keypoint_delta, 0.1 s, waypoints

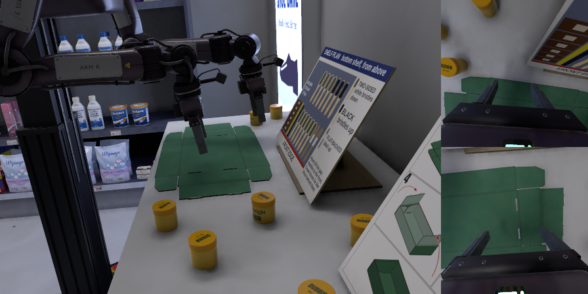R -72 306 895, 16 99 0, 6 -1 -100, 110. L 92 309 1107, 12 99 0, 13 -1 -99, 70. Base. Camera 389, -3 34 94, 100 8 0

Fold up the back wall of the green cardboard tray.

R464520550502498501503499501 L510516494503498498501500498 B501500500
